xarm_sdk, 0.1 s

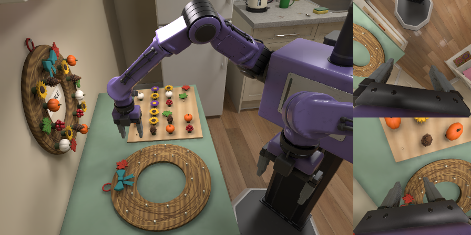R 472 -482 107, -2 2 -100, -72 70 3, 58. L 383 54 253, 0 0 -100, 0 100 0, 94. Base. Camera 769 146 738, -49 -59 -64, -74 67 -5
right.set_servo_cartesian([471.8, -481.9, 106.6, 178.4, 0.0, -134.2])
right.set_gripper_position(524)
left.set_servo_cartesian([382.7, 54.2, 253.0, -180.0, 0.0, -179.9])
left.set_gripper_position(850)
base.move(0.0, 0.0, 0.0)

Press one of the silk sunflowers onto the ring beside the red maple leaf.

right.set_servo_cartesian([411.9, -513.8, 102.4, 178.7, -0.4, -145.2])
left.set_servo_cartesian([382.7, 54.3, 253.0, -180.0, 0.0, -179.9])
